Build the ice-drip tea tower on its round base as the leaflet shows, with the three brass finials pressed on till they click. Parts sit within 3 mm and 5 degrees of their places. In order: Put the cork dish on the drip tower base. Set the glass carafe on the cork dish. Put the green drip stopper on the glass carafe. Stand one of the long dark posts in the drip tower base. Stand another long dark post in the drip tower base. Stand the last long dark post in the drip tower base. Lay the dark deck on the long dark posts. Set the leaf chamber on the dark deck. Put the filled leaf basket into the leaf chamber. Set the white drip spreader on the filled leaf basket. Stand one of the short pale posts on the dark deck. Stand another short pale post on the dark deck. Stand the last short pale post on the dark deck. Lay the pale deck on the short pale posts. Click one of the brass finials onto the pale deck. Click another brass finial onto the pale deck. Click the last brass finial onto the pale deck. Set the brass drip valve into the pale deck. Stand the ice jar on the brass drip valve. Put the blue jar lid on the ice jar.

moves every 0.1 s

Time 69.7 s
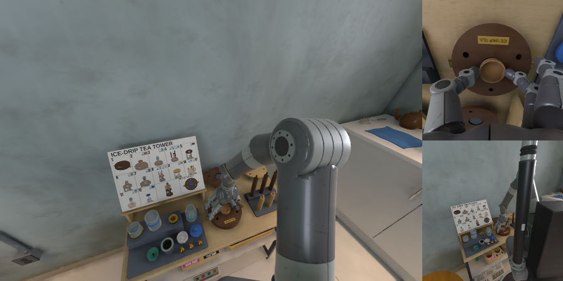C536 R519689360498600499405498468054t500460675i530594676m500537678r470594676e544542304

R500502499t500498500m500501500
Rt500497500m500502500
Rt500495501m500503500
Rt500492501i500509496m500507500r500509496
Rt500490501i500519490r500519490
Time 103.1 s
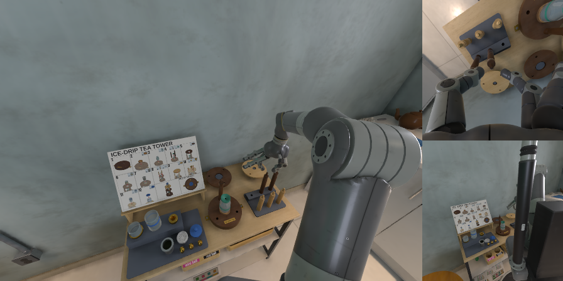C536 R576644386495600501402495519035t500470676i530625657m500528678r470624657e559539296

R500524502
R500526501
R500522499
R500515499
R500509500
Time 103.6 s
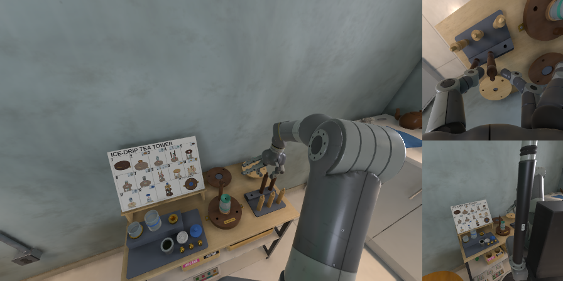C536 R576656387495600501402495519035t500470676i530625657m500528678r470624657e561542300

R500505500
R500502500
hold
hold
Rt500505500m500495500
hold
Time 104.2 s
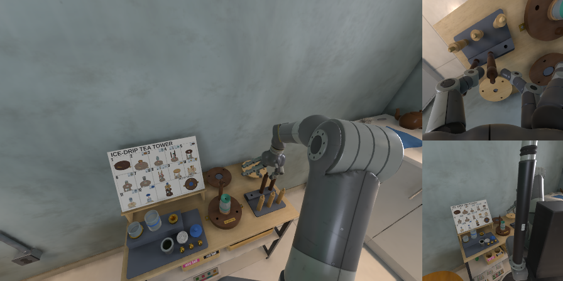C536 R576657387495600501402495519033t500471676i530625657m500527678r470624657e561542300

hold
Rt500505500m500495500
Rt500505500
Rm500495500
Rt500501499m500497499
